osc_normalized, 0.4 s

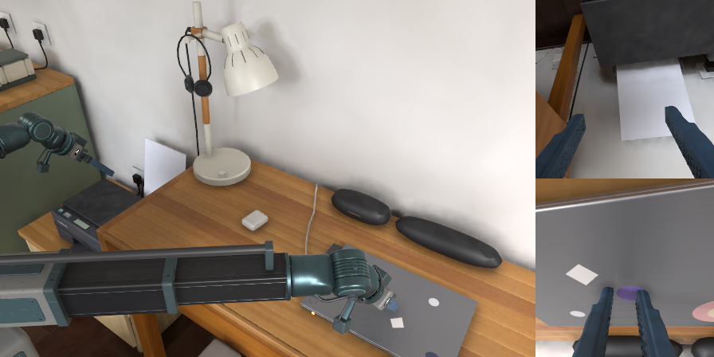R 635 -754 30, 59 -14 -80, 23 97 0, 22. L 609 137 25, 57 -3 -82, 5 100 0, 80. Camera 18 -905 773, 65 48 -59, 58 -81 -1

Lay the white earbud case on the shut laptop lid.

[0.018, 0.252, 0.207, -0.070, -0.321, 0.001, 0.21, 0.001, -0.002, -0.001, 0.000, 0.000, 0.000, -1.00]
